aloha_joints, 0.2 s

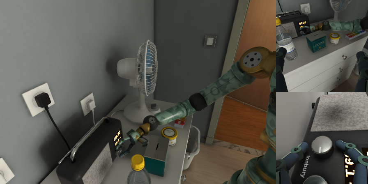R joints 28 31 -19 70 96 -18 -59, 564 -232 57, 92 35 -20, 21 2 98, 34, tips 0 -23 97, 0 22 97. L joints 12 49 0 132 -73 59 -132, 324 101 246, 26 -94 -24, -96 -25 -9, 83, tips 0 50 96, 0 -49 97. Torso joints 427. Camera 622 166 521, -30 -83 -48, -93 36 -5
[0.211, 0.857, -0.003, 2.298, -1.281, 1.025, -2.304, 1.00, 0.000, 0.050, 0.096, 0.000, -0.049, 0.097, 0.481, 0.535, -0.334, 1.213, 1.671, -0.311, -1.036, 0.41, 0.000, -0.023, 0.097, 0.000, 0.022, 0.097, 0.427]

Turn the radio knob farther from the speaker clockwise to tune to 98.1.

[0.211, 0.857, -0.003, 2.298, -1.281, 1.025, -2.304, 1.00, 0.000, 0.050, 0.096, 0.000, -0.049, 0.097, 0.457, 0.529, -0.273, 1.210, 1.744, -0.381, -1.158, 0.42, 0.000, -0.023, 0.097, 0.000, 0.022, 0.097, 0.427]
